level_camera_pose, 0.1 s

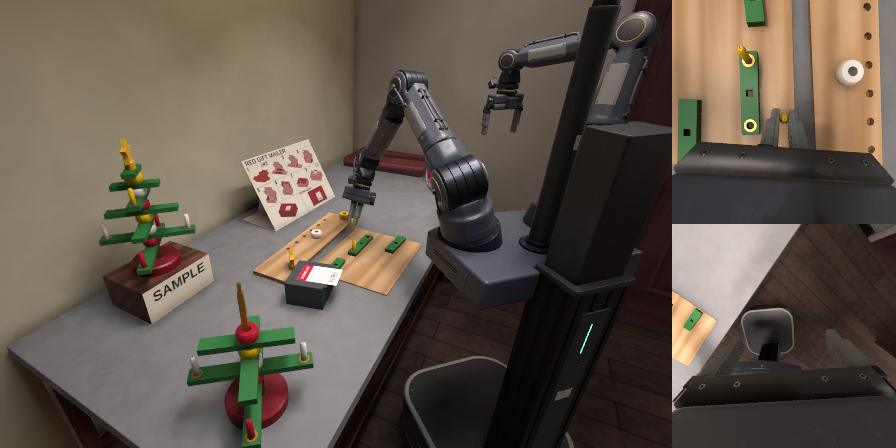R 572 280 1268, 0 100 0, 96 0 28, 110. L 55 580 1162, -25 91 -34, -81 0 59, 11. Base. Camera 656, -1 45 89, 100 1 0
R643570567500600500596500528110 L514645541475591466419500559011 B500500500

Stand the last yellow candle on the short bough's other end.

L517646540475591465419500559000
